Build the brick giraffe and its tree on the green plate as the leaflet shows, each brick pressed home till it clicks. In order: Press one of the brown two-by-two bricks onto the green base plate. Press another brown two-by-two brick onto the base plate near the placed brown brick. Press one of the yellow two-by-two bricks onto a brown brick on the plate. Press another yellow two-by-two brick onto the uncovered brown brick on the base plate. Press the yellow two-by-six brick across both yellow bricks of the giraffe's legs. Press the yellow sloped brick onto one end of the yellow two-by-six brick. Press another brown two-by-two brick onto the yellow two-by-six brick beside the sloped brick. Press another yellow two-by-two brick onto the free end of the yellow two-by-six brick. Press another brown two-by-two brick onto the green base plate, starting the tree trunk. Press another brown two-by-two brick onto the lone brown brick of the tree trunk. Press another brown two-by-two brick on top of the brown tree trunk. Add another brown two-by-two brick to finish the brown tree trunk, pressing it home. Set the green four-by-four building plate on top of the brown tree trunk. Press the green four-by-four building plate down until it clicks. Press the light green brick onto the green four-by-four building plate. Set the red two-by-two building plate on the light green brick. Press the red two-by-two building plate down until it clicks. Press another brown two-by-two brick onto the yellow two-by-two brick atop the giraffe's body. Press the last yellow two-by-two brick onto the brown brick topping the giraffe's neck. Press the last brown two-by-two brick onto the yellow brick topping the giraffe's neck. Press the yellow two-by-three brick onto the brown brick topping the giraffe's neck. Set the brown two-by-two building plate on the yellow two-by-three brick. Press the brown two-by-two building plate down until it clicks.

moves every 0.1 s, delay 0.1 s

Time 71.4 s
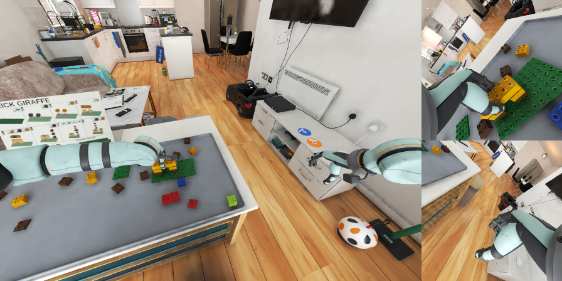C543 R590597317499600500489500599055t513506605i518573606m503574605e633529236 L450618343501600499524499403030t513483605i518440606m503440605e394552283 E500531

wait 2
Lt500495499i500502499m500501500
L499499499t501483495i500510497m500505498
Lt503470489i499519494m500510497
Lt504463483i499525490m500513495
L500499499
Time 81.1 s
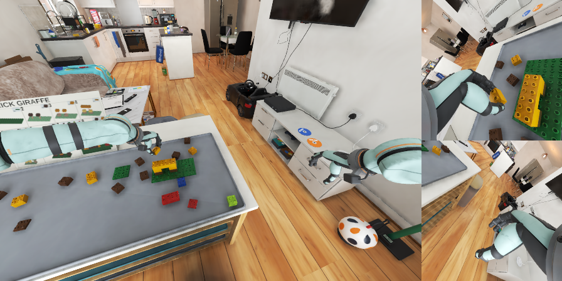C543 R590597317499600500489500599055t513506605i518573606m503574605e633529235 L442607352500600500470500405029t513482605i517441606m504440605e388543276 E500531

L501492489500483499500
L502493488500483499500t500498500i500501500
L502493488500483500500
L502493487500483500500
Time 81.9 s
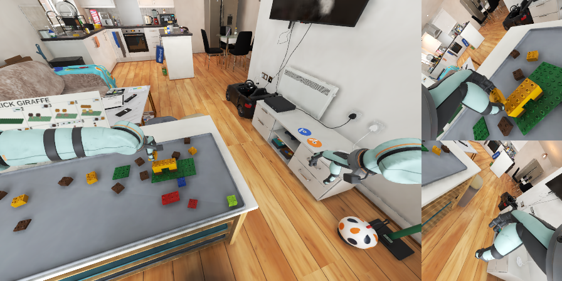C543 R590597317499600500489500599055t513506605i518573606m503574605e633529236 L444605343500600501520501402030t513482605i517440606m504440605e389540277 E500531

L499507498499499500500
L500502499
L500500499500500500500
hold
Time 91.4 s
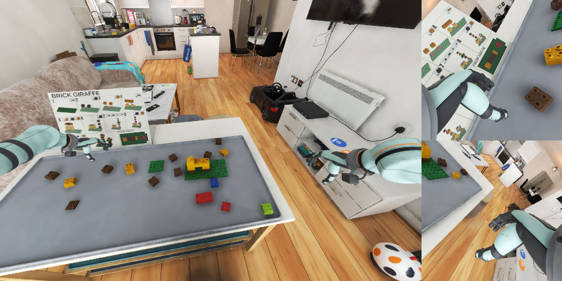C543 R590597317500600500489500599055t513506605i518573606m503574605e637529232 L373621357500600500470500405056t512495605i517427605m504427605e386557270 E500531

B504546551
B503534538
B502519522
hold
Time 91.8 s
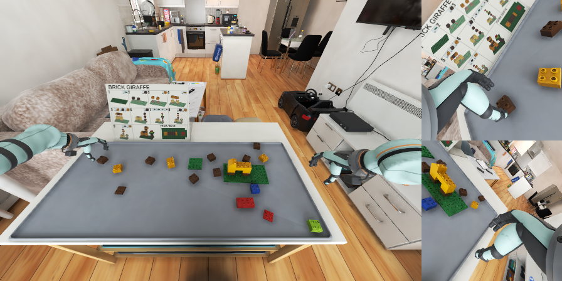C543 R592596317500600500489500599055t513506605i518573606m503574605e637529234 L375621357501600500470500405056t512495605i517427605m504427605e385556268 E500531

hold
hold
hold
hold
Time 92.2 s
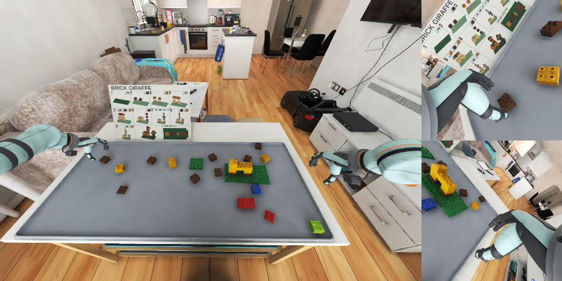C543 R590597318499600500489500599055t513506605i518573606m503574605e632529236 L373619358500600500470500405056t512495605i517427605m504427605e380556268 E500531

hold
hold
hold
hold
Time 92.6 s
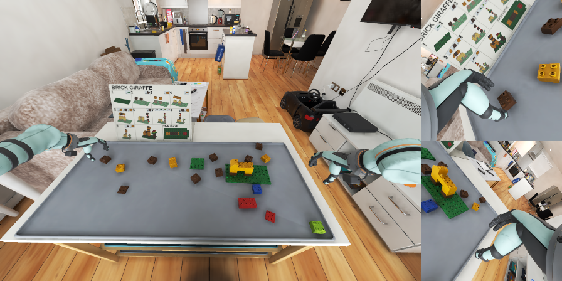C543 R590597317500600500489500599055t513506605i518573606m503574605e633529236 L373620358500600500470500405056t512495605i517427605m504427605e382557268 E500531

hold
L500507499t501495500i500505500m500505500
L501515500t501490500i500511500m500511500
L501517500500501500500t500488500i500512500m500512500
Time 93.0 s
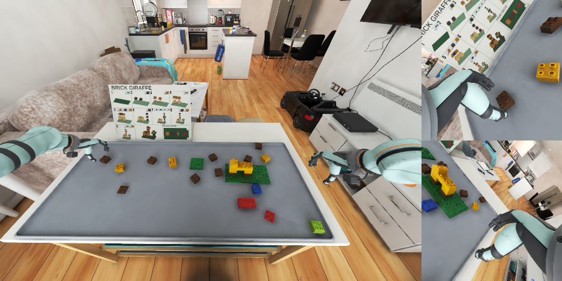C543 R590597318499600500489500599055t513506605i518573606m503574605e633529236 L373623358500600500470500405051t512493605i517429605m504429605e382558268 E500531

L501517500t500497500i500502500m500501500
L501512499t501484497i500510498m500505499
L501506499t500498500i500503500m500503500
L500502499i500501500m500502500
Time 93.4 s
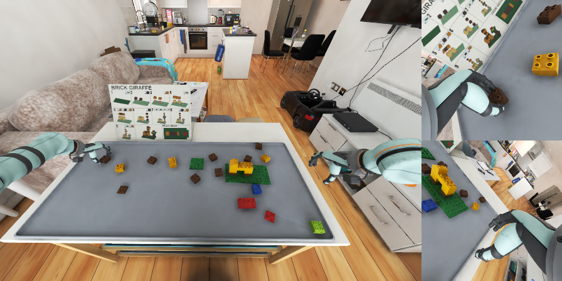C543 R590597317499600500489500599055t513506605i518573606m503574605e633529235 L374629358500600500469500405030t513481604i517440605m504437605e384563270 E500531

Lt501490498i500507499m500503499
Lt502478494i500514497m500506498
Lt502478493i500514496
Lt501482495i500513497m500507499
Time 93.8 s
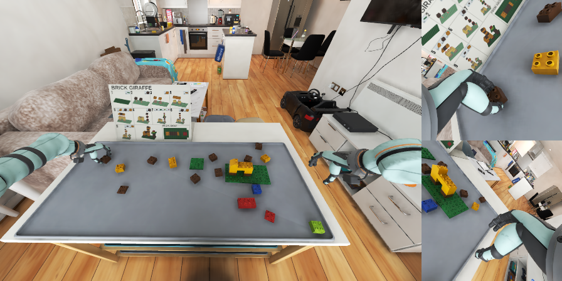C543 R590597318499600500489500599055t513506605i518573606m503574605e633529236 L373630358500600500469500405027t513480604i518441605m504440605e385564271 E500531

Lt501487497i499510498m500505499
Lt501491498i499507498m500504499
Lt501494499i500505499m500503499
Lt500496499i500504499m500502499
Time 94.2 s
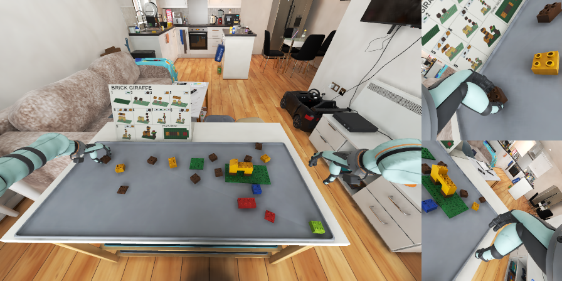C543 R590597318499600500489500599055t513506605i518573606m503574605e633529236 L373630358500600500469500405027t513480604i517441605m504440605e385564271 E500531

Lt500497500i500503500m500501500
L501494498t500498500i500502500
L501486498t500498500i500501500m500500501
L508478498t500498500
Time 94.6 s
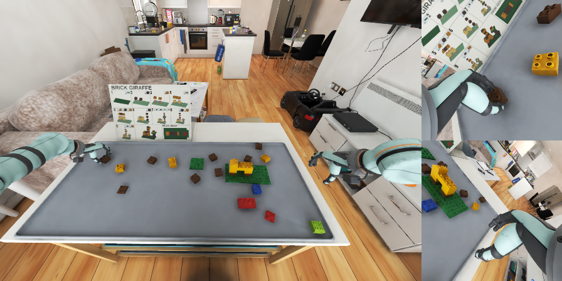C543 R590597317499600500489500599055t513506605i518573606m503574605e633529236 L374629358500600500469500405029t513482605i518441605m504440605e384563270 E500531

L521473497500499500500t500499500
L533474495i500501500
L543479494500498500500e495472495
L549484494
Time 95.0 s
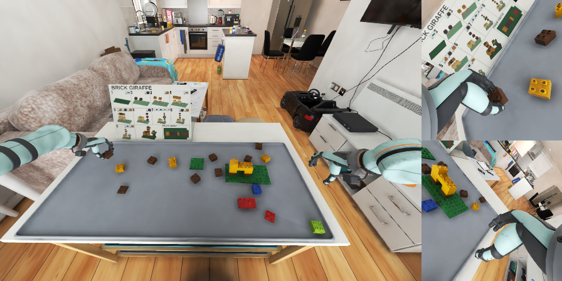C543 R590597318499600500489500599055t513506605i518573606m503574605e633529236 L384619357499600500471500404030t513482605i518440605m504439606e380554266 E500531

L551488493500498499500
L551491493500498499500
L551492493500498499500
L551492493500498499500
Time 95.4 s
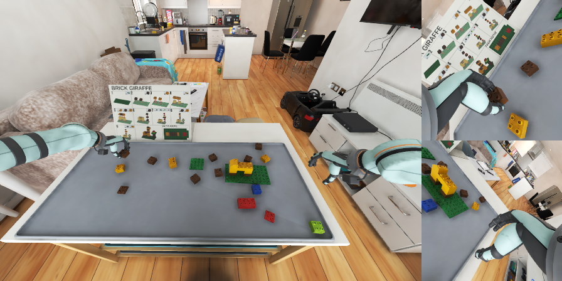C543 R590597318499600500489500599055t513506605i518573606m503574605e633529236 L407615355500600500474500404030t513482605i518440605m504439606e380545266 E500531

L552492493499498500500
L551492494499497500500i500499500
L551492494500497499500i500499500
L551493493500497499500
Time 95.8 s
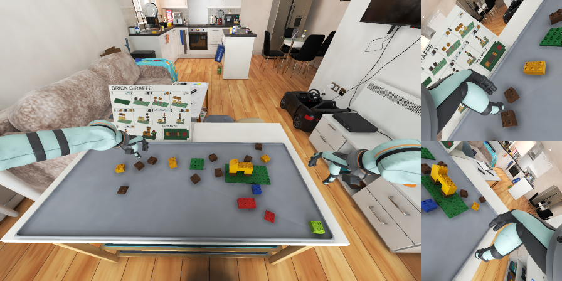C543 R590597318499600500489500599055t513506605i518573606m503574605e633529236 L427612353499600500477500403029t513481605i518441605m504440606e384542271 E500531

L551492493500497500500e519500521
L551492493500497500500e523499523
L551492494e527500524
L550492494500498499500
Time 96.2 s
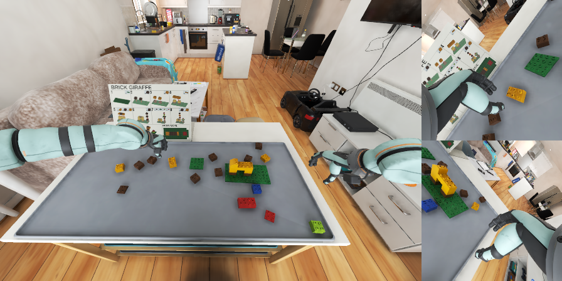C543 R590597317499600500489500599055t513506605i518573606m503574605e633529235 L452609350500600500481500402029t513481605i518440605m504440606e392542280 E500531

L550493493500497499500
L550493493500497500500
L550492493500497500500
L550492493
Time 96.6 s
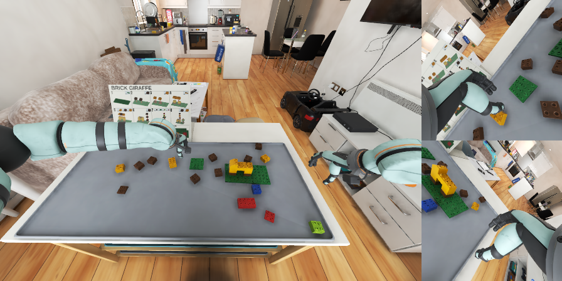C543 R590597318499600500489500599055t513506605i518573606m503574605e633529236 L475606348500600500486500401029t513481605i518440605m504440606e405542290 E500531

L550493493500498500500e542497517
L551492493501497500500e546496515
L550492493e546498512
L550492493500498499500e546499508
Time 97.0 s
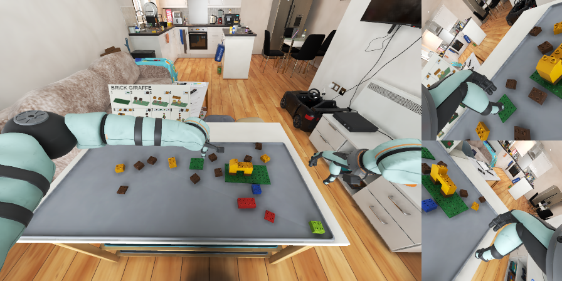C543 R590597317499600500489500599055t513506605i518573606m503574605e633529235 L498603345499600500489500401029t513481605i518440605m504440606e423541298 E500531

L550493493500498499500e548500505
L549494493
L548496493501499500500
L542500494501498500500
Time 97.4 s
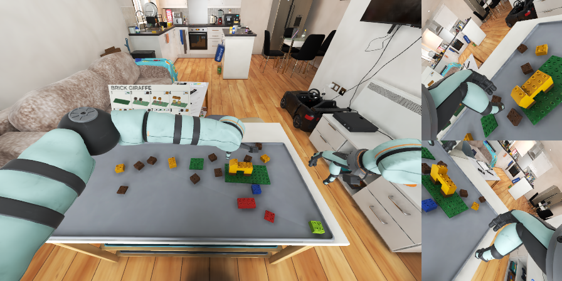C543 R590597317499600500489500599055t513506605i518573606m503574605e632529236 L520601343499600500491500400029t513481605i518440605m504440606e444540300 E500531

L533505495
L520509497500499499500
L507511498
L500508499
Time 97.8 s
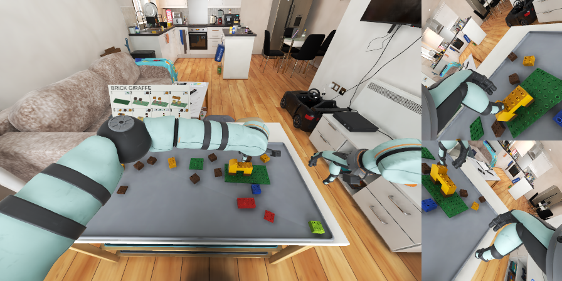C543 R590597317499600500489500599055t513506605i518573606m503574605e632529236 L533605341499600499494499400029t513481605i518440605m504440606e460544299 E500531

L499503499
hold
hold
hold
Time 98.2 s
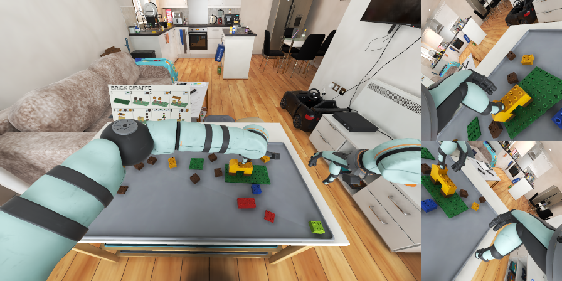C543 R590597317499600500489500599055t513506605i518573606m503574605e632529236 L533607341500600500494500400029t513481605i518440605m504440606e460545298 E500531

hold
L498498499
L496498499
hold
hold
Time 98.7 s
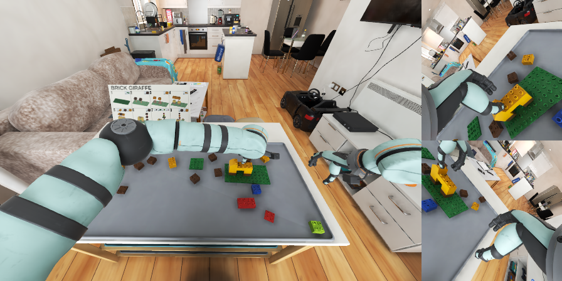C543 R590597317499600500489500599055t513506605i518573606m503574605e632529236 L532607341500600500494500400029t513481605i518440605m504440606e460545299 E500531

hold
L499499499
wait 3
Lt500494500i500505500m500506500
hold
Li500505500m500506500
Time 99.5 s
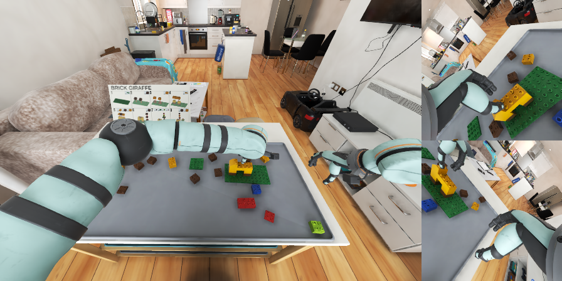C543 R590597317499600500489500599055t513506605i518573606m503574605e632529236 L532607341500600500494500400024t513479605i518442605m504443606e460545299 E500531

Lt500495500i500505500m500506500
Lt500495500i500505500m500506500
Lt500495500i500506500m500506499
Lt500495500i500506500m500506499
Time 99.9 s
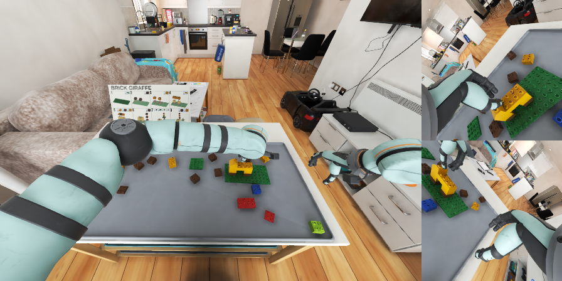C543 R590597317499600500489500599055t513506605i518573606m503574605e632529236 L532607341500600500494500400011t513473605i518448606m504450606e460545299 E500531

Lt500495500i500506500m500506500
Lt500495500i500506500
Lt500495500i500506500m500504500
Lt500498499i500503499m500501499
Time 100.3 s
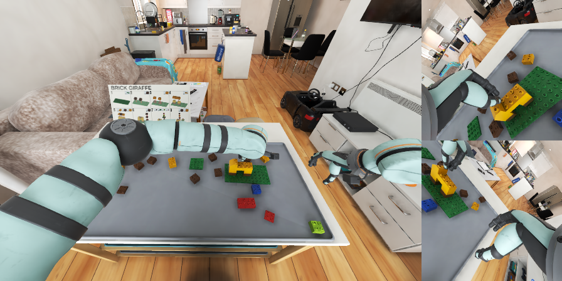C543 R590597317499600500489500599055t513506605i518573606m503574605e632529236 L532607341500600500494500400000t513467605i518455606m504456606e460545299 E500531

Lt500493498i500505498m500503499
Lt501489496i499508497m500504498
Lt500494498i500502499m500502499
Lt501495499m500501500
L494498499t501498500i500498501m500498501
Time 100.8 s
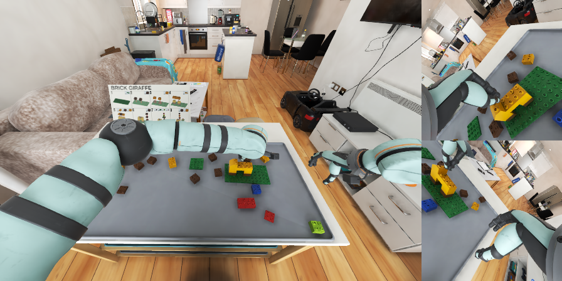C543 R590597317499600500489500599055t513506605i518573606m503574605e632529236 L532607341500600500494500400000t512466604i518459605m504459605e460545299 E500531

L486498499500498500500t500511501i501486502m499486502
L476497499500495500500t500524500i501474502m499475502
L466497498500493500500t500528500i500470500m500476500
L460503498500491500500t501520499i499479498
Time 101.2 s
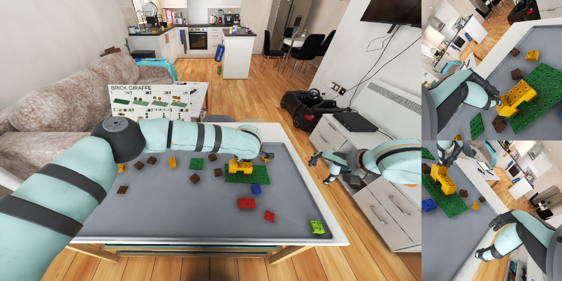C543 R590597317499600500489500599055t513506605i518573606m503574605e632529236 L527606341500600500497500400014t512474606i518448608m503447607e455544299 E500531

L459513498500489500500m500489499e475499502
L468521498500490500500m500493499
L483524499500493500500i500498499
L494522499500496500500
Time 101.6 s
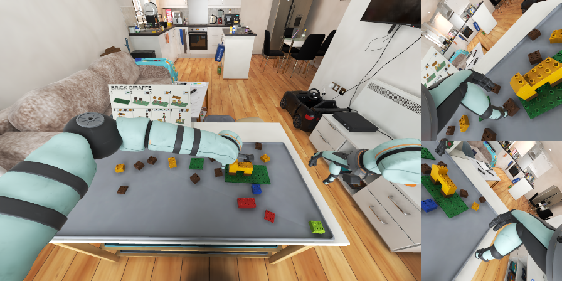C543 R590597317499600500489500599055t513506605i518573606m503574605e633529236 L511612341501600500512500401053t513494605i518428606m503429606e444544300 E500531

L498516499
L499508498500499500500
hold
hold
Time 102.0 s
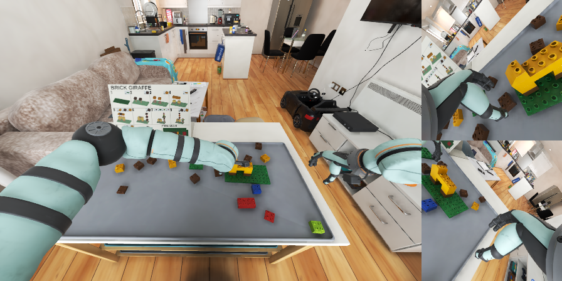C543 R590597317499600500489500599055t513506605i518573606m503574605e632529235 L509620341500600500516500401055t513494605i518427605m503427605e444549300 E500531

hold
L499507500t500497500i500504500m500503500
L498515499500500501500t500491500i500509500m500508500
L498518498t500488500i500513500m500512500
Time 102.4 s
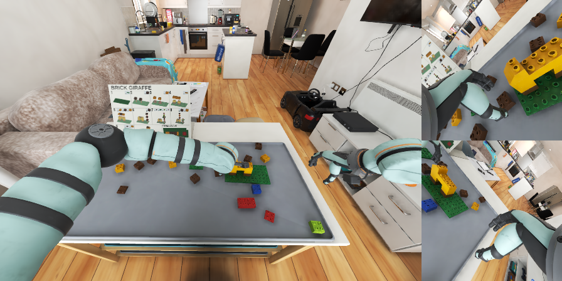C543 R590597317499600500489500599055t513506605i518573606m503574605e632529236 L509622341500600500516500401052t513493605i518429605m503428605e445550300 E500531

L498517499t500496500i500503500m500501500
L499512499t501483497i500510499m500505499
L499507499t500498500i500503500m500504500
L499502499t500498500m500505500
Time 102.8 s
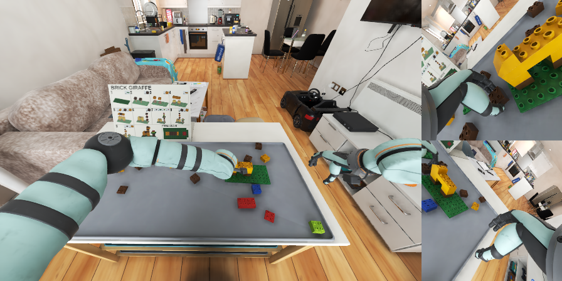C543 R590597317499600500489500599055t513506605i518573606m503574605e632529235 L509629341499600500516500401031t513480604i518439605m503436605e446555300 E500531

Lt500498500i500502500m500500501
Lt501487497i500508498m500502499
Lt502479494i500512497m500504498
Lt501484496i500510498m500503499
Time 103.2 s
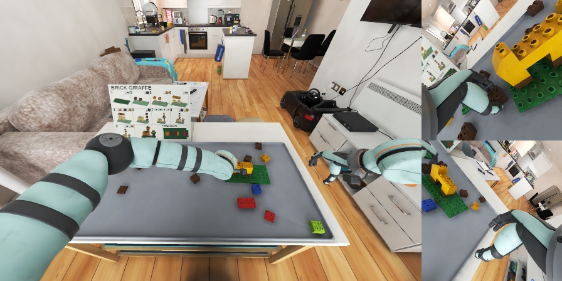C543 R590597317499600500489500599055t513506605i518573606m503574605e632529235 L509630341499600500516500401028t513480604i518440605m503438605e446556300 E500531

Lt501487497m500504499
Lt501490498i499509499m500503500
Lt501492499i499507499
L499497499t501495499i499505499m500501500
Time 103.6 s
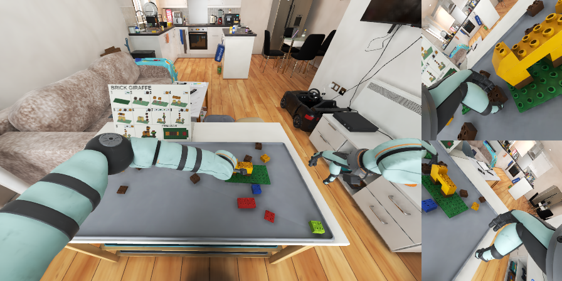C543 R590597317499600500489500599055t513506605i518573606m503574605e632529235 L509630341499600500516500401028t513479604i518440605m503439605e446556300 E500531

L499491499t501496499i500504499
L500483499t501497500i500503500m500499500
L503473496500502500500t500498500i500502500
L505466492500503500500t500498500
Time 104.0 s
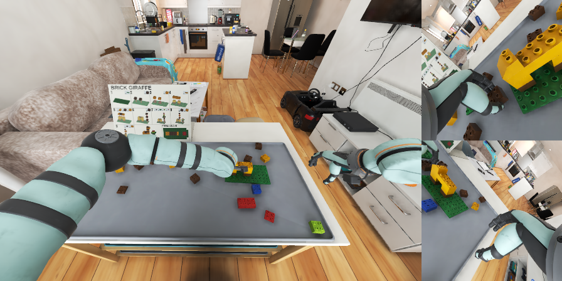C543 R590597317499600500489500599055t513506605i518573606m503574605e632529235 L509625341500600500516500401029t513480604i518440606m503438605e445553300 E500531

L502463482500504500500t500499500e494473500
L501463473500506500500e492471500
L508464477500506500500i500501500e499475499
L517467487500506500500
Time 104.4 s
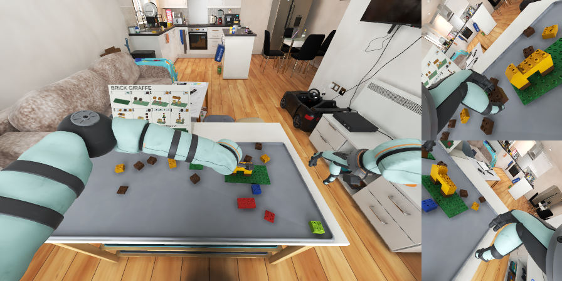C543 R590597317499600500489500599055t513506605i518573606m503574605e632529236 L511609333500600501508501400030t513481605i518440606m503438605e443542300 E500531

L527473504499507500500t500499500
L534481519499507500500
L535488523500506500500
L532496521501505500500
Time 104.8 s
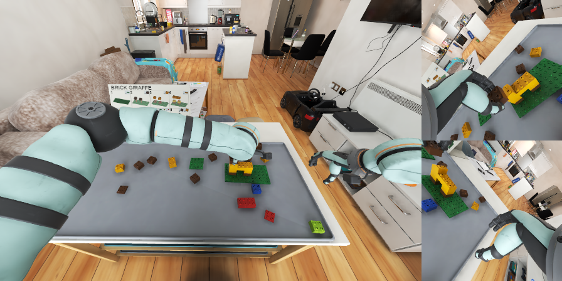C543 R590597317499600500489500599055t513506605i518573606m503574605e632529236 L524599336499600500498500400031t513481605i518439606m503438605e450537300 E500531

L522508513501504499500
L510517505
L502516501
L500511499
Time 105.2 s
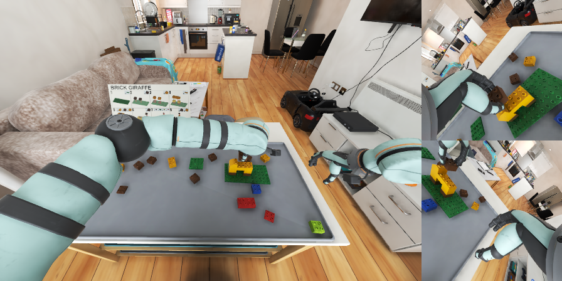C543 R590597317499600500489500599055t513506605i518573606m503574605e632529235 L532603341499600500494500400031t513481605i518439606m503438605e459543299 E500531

L499505499
hold
L499499499
hold
hold
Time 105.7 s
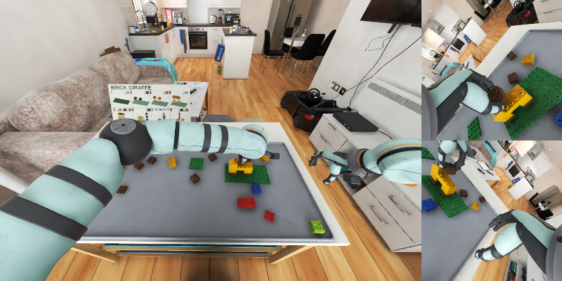C543 R590597317499600500489500599055t513506605i518573606m503574605e632529235 L532606342500600500494500400031t513481605i518439606m503438605e460545299 E500531

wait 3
L499500498500499501500
L499502497500497501500
L499506497
L499509498
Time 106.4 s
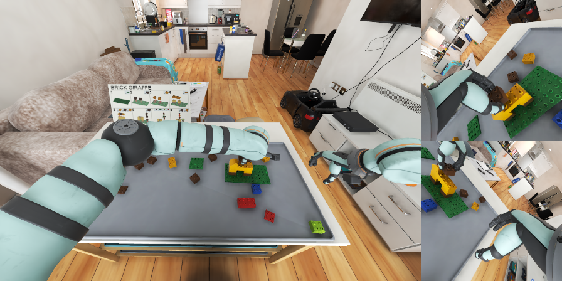C543 R590597317499600500489500599055t513506605i518573606m503574605e632529235 L532608341499600500496500400031t513481605i518439606m503438605e461546298 E500531

L499509499
L498507499
L498505499
L499504499
